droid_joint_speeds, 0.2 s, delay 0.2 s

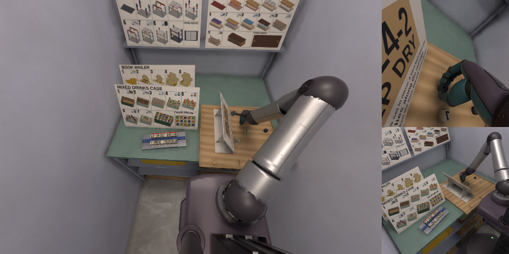R joints 37 56 20 103 21 -18 -39, 572 -167 63, 3 -1 -100, 96 -26 3, 19, tips 15 28 124, 23 61 125, 6 63 125, -10 41 57, -22 41 52. Torso joints 820. Base. Head 3 57. Camera 12 156 842, 54 3 -84, 5 -100 0

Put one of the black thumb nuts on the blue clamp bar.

[-0.02, -0.09, -0.02, 0.04, 0.04, 0.05, 0.00, 0.96, 0.000, 0.000, 0.000, 0.000, 0.000, 0.000, 0.000, 0.000, 0.000, 0.000, 0.000, 0.000, 0.000, 0.000, 0.000, 0.001, 0.000, 0.000, 0.00, 0.00, 0.00]
